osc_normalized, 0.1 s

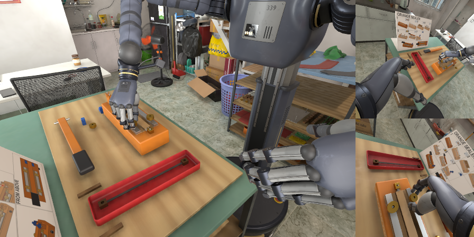R 561 -133 97, -1 0 -100, 74 67 -1, 29, tips 15 24 124, 23 68 125, 6 69 125, -10 40 66, -21 40 59. L 517 298 255, -36 -74 -57, -93 31 18, 96, tips 15 12 123, 21 -106 124, 4 -106 125, -13 -107 122, -28 -104 102. Base. Camera 766 371 441, -51 -67 -54, -78 63 -3

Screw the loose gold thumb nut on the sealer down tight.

[0.004, 0.002, -0.001, 0.005, 0.004, 0.102, 0.39, 0.000, 0.000, 0.000, 0.000, 0.000, 0.000, 0.000, 0.000, 0.000, 0.000, 0.000, 0.000, 0.000, 0.000, 0.000, 0.000, 0.000, 0.000, 0.000, 0.000, 0.000, -1.00, 0.000, 0.000, 0.000, 0.000, 0.000, 0.000, 0.000, 0.000, 0.000, 0.000, 0.000, 0.000, 0.000, 0.000, 0.000, 0.000, 0.000, 0.000]
